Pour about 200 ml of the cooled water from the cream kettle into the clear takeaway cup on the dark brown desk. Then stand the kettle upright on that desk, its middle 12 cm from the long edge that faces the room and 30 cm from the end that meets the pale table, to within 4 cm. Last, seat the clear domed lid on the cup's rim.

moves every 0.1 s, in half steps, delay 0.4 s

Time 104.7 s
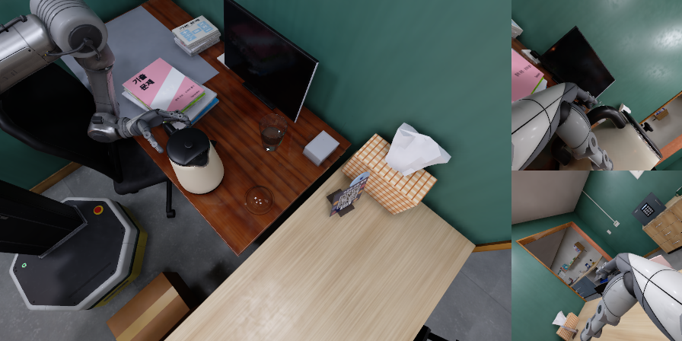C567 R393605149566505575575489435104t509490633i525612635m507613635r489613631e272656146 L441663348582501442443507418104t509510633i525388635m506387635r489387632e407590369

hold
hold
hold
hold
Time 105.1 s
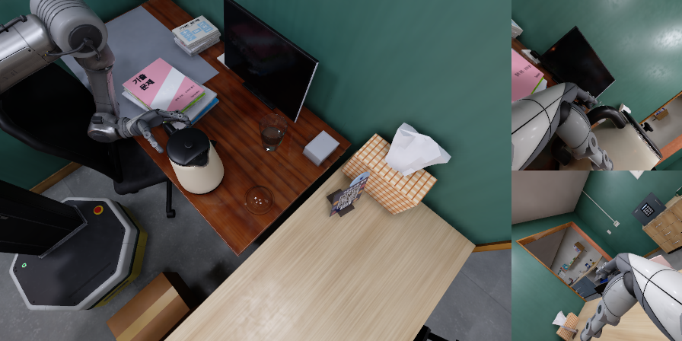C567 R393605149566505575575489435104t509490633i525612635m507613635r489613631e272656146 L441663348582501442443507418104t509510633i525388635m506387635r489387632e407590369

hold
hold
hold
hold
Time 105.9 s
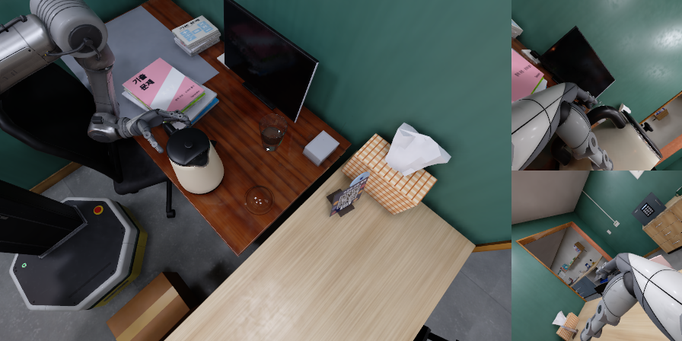C567 R393605149566505575575489435104t509490633i525612635m507613635r489613631e272656146 L441663348582501442443507418104t509510633i525388635m506387635r489387632e407590369

hold
hold
hold
hold
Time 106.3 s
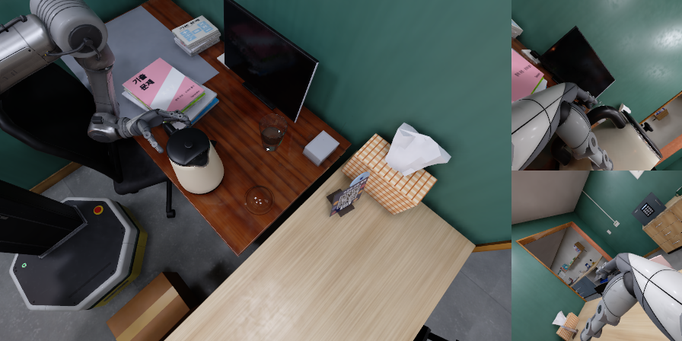C567 R393605149566505575575489435104t509490633i525612635m507613635r489613631e272656146 L441663348582501442443507418104t509510633i525388635m506387635r489387632e407590369

hold
hold
hold
hold
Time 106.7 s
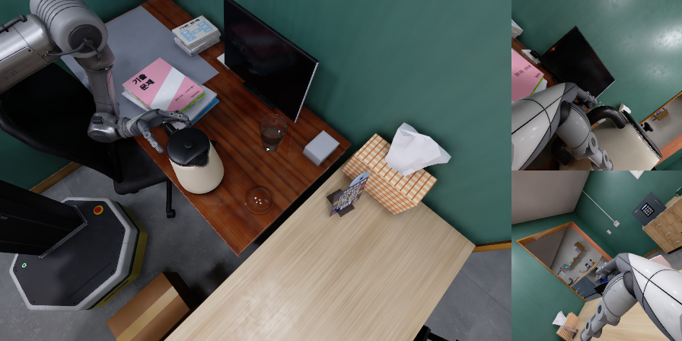C567 R393605149566505575575489435104t509490633i525612635m507613635r489613631e272656146 L441663348582501442443507418104t509510633i525388635m506387635r489387632e407590369

hold
hold
hold
hold
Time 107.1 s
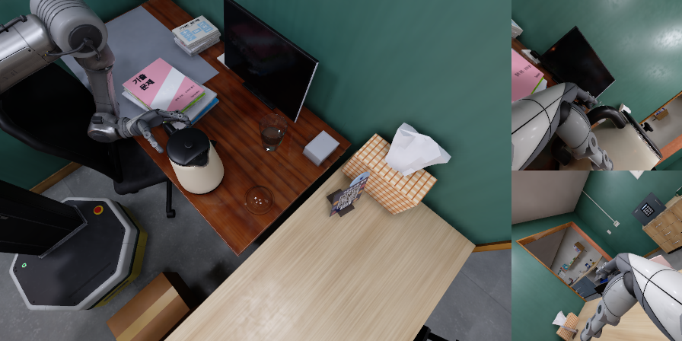C567 R393605149566505575575489435104t509490633i525612635m507613635r489613631e272656146 L441663348582501442443507418104t509510633i525388635m506387635r489387632e407590369

hold
hold
hold
hold
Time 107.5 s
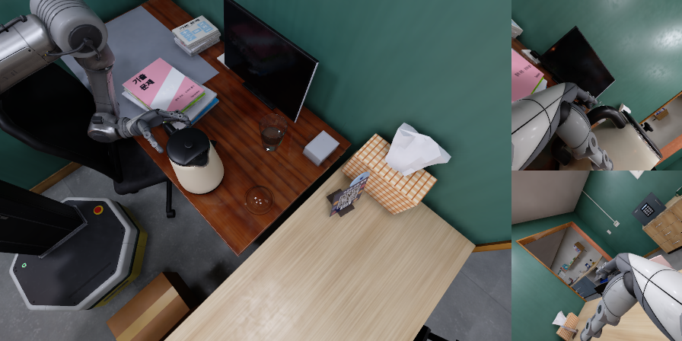C567 R393605149566505575575489435104t509490633i525612635m507613635r489613631e272656146 L441663348582501442443507418104t509510633i525388635m506387635r489387632e407590369

hold
hold
hold
hold
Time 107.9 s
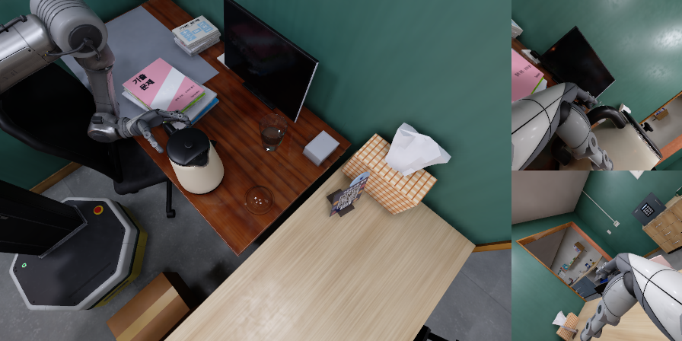C567 R393605149566505575575489435104t509490633i525612635m507613635r489613631e272656146 L441663348582501442443507418104t509510633i525388635m506387635r489387632e407590369

hold
hold
hold
hold
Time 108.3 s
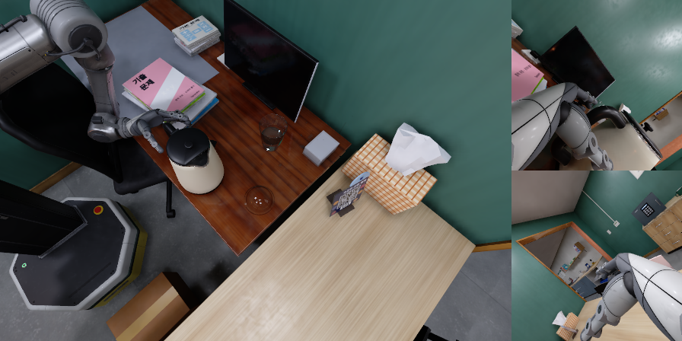C567 R393605149566505575575489435104t509490633i525612635m507613635r489613631e272656146 L441663348582501442443507418104t509510633i525388635m506387635r489387632e407590369

hold
hold
hold
hold
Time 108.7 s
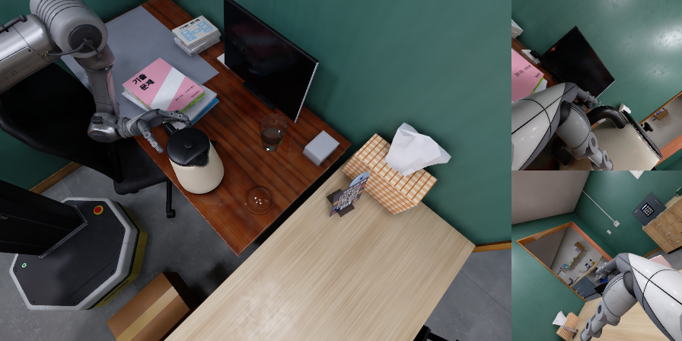C567 R393605149566505575575489435104t509490633i525612635m507613635r489613631e272656146 L441663348582501442443507418104t509510633i525388635m506387635r489387632e407590369

hold
hold
hold
hold
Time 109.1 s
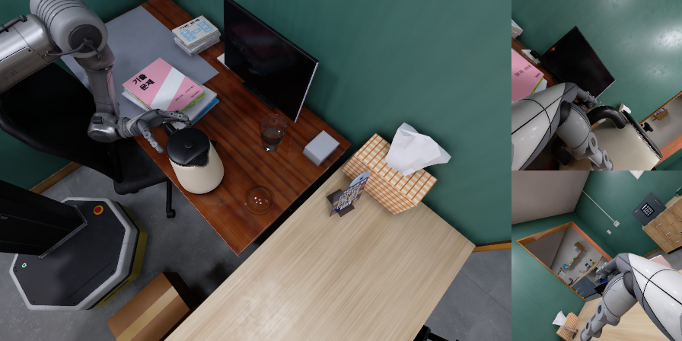C567 R393605149566505575575489435104t509490633i525612635m507613635r489613631e272656146 L441663348582501442443507418104t509510633i525388635m506387635r489387632e407590369

hold
hold
hold
hold
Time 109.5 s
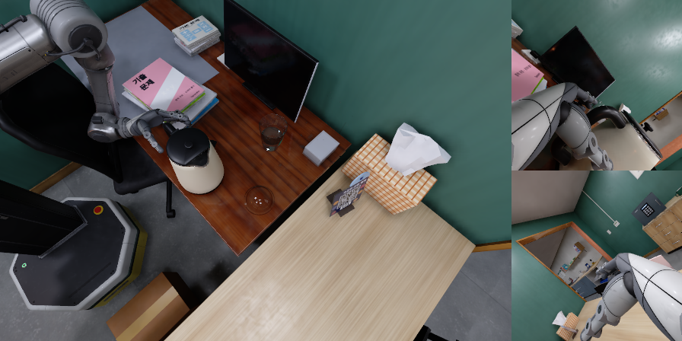C567 R393605149566505575575489435104t509490633i525612635m507613635r489613631e272656146 L441663348582501442443507418104t509510633i525388635m506387635r489387632e407590369

hold
hold
hold
hold
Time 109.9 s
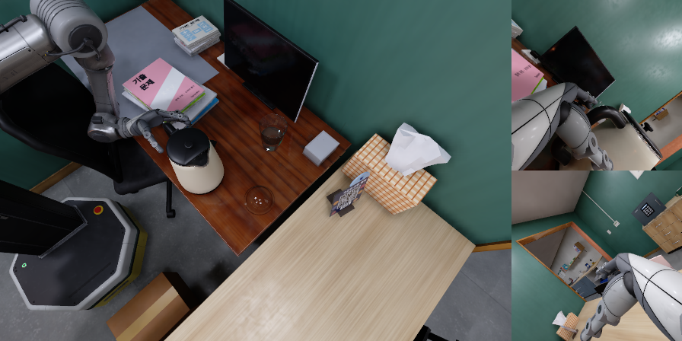C567 R393605149566505575575489435104t509490633i525612635m507613635r489613631e272656146 L441663348582501442443507418104t509510633i525388635m506387635r489387632e407590369

hold
hold
hold
hold
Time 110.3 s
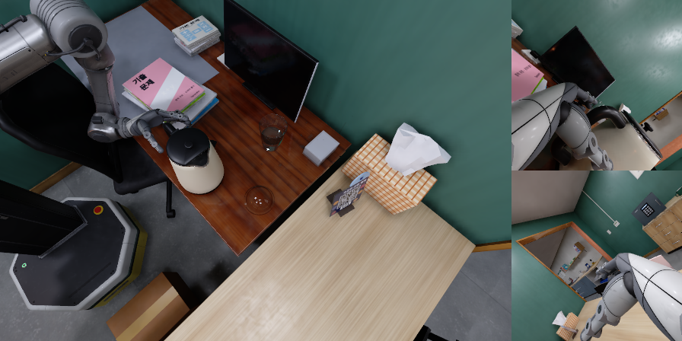C567 R393605149566505575575489435104t509490633i525612635m507613635r489613631e272656146 L441663348582501442443507418104t509510633i525388635m506387635r489387632e407590369

hold
hold
hold
L497486501502500505500
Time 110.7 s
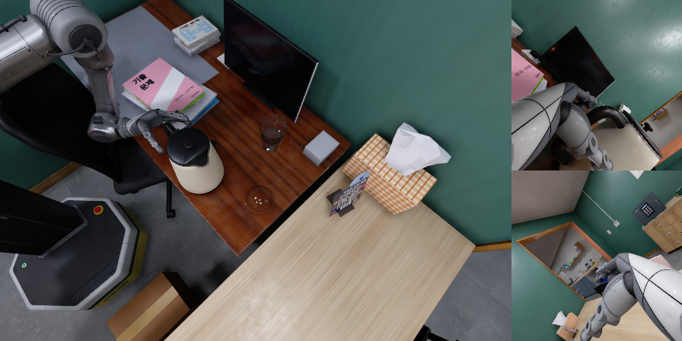C567 R393605149566505575575489435104t509490633i525612635m507613635r489613631e272656146 L441663348582501442443507418104t509510633i525388635m506387635r489387632e407590369

L497470501505500509500
L495446502509498514500
L495428502513498520500
L501412509514498525500
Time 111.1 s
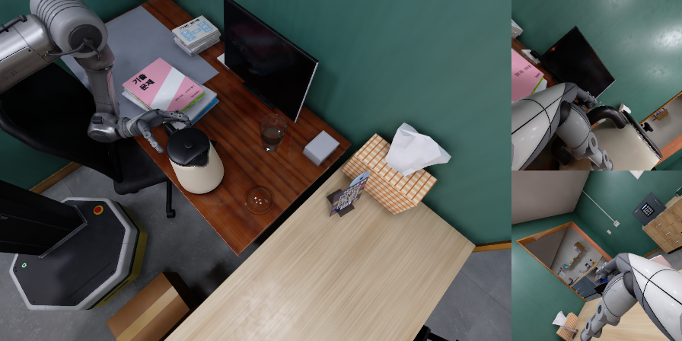C567 R393605149566505575575489435104t509490633i525612635m507613635r489613631e272656146 L441663348582502442442507418104t509510633i525388635m506387635r489387632e407590369

L510406517514500525500
L528412533513500522500
L544420545510500517500
L559430558506500511500
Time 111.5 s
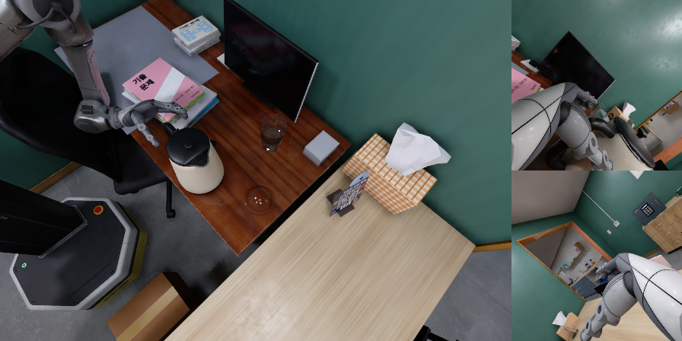C567 R393605149566505575575489435104t509490633i525612635m507613635r489613631e272656146 L441653348582516444443506418104t509510633i525388635m506387635r489387632e402574371

L569436566506500507500
L572440567506500507500
L574442564505498509500
L576448552508498512500
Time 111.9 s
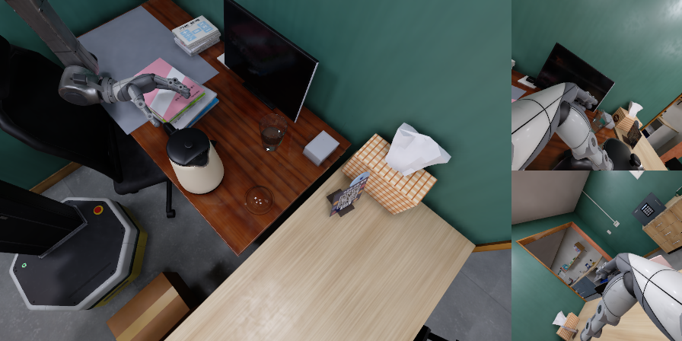C567 R393605149566505575575489435104t509490633i525612635m507613635r489613631e272656146 L448636355579531447443504418104t509510633i525388635m506387635r489387632e384545368

L581454540510498517500
L585462525515496523500
L588472511519496529500
L590478501521498534500
